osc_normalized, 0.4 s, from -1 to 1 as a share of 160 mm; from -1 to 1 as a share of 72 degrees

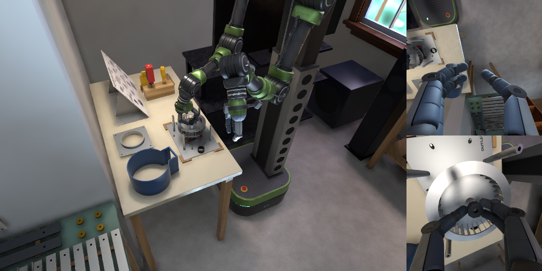R 484 2 915, -29 3 -96, -95 9 29, 21, tips 0 -20 144, 12 17 146, -12 19 146. L 483 421 1210, 0 0 -100, 23 97 0, 25, tips 0 22 146, 12 -20 147, -12 -20 147. Base. Camera 852 984 1867, -29 -64 -71, -91 40 1

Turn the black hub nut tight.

[-0.006, -0.012, 0.001, -0.003, -0.006, -0.552, 0.91, 0.000, 0.000, 0.000, 0.000, 0.000, 0.000, 0.000, 0.000, 0.000, 0.000, 0.000, 0.000, 0.000, 0.000, 0.000, 0.60, 0.000, 0.000, 0.000, 0.000, 0.000, 0.000, 0.000, 0.000, 0.000, 0.000, 0.000, 0.000]
